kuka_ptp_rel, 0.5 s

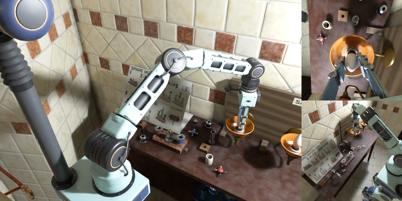R joints -3 60 -46 63 -139 -72 -160, 627 -214 210, -1 0 -100, 87 49 -1, 33. Torso joints 411. Camera -255 -458 991, 59 53 -61, 64 -77 -6

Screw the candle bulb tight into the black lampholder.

PTP_REL {A1 -3.31, A2 3.25, A3 -8.64, A4 0.44, A5 7.96, A6 -2.65, A7 54.25}
GRIP(27.8)
